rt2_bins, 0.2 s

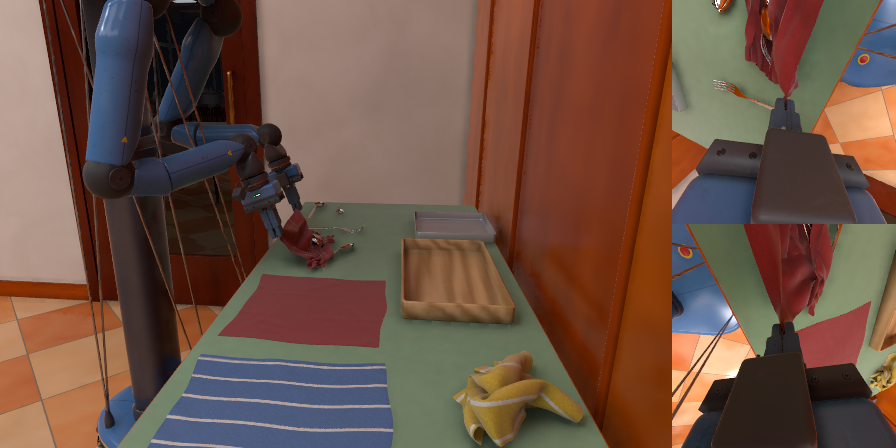R 281 -42 92, 34 0 -94, 94 -3 34, 6. L 278 207 92, 34 1 -94, -94 -5 -34, 2. Base. Camera 597 -1183 468, -14 95 -29, 99 14 -1

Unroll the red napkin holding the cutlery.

0 123 128 114 128 132 128 245 123 128 114 126 131 128 251 128 128 128
